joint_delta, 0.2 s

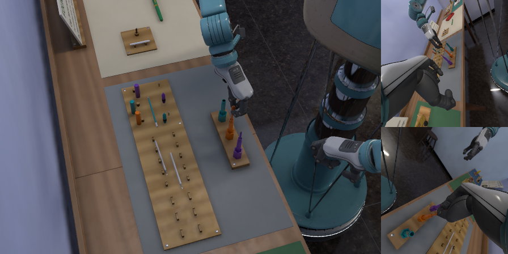R joints 28 51 -53 105 68 -51 -36, 376 -194 155, 4 -6 -100, 31 95 -4, 0, tips 17 39 124, 21 45 124, 4 56 126. L joints 79 37 -108 91 -69 37 126, 421 99 206, 0 0 -100, 0 100 0, 29, tips 16 -17 107, 16 -77 108, 6 -44 75. Torso joints 495. Base. Camera 1018 160 1097, -45 -35 -82, -62 79 0

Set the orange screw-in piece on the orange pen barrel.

R498501500499501502498501t499506498i500499499m500494497 L501500499501499500501501t500501500i500500500m500500499 B500500500
